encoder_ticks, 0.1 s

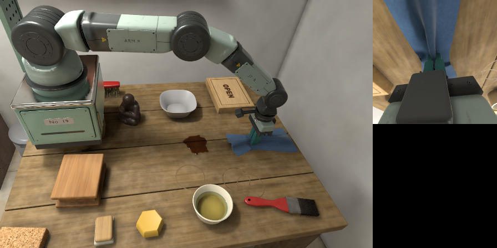R joints 9 80 1 47 -1 52 -9, 638 -131 14, 0 0 -100, 0 -100 0, 8. Camera 211 -693 692, 19 69 -70, 98 -19 9
2153,2961,2055,2587,2041,2645,1949,8

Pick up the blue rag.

2153,2963,2055,2587,2041,2643,1949,6
